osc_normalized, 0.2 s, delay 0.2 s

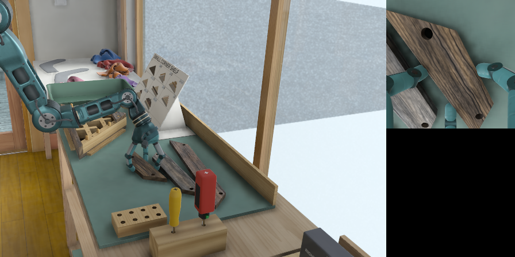R 505 -93 30, 0 -1 -100, -65 76 0, 75, tips 0 -44 152, 42 24 152, -39 22 152. Base. Camera 99 -1331 725, 39 83 -39, 91 -41 4

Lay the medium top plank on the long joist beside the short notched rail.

[0.007, 0.029, 0.095, 0.049, -0.055, -0.080, 0.19, 0.000, 0.000, 0.000, 0.000, 0.000, 0.000, 0.000, 0.000, 0.000, 0.000, 0.000, 0.000]
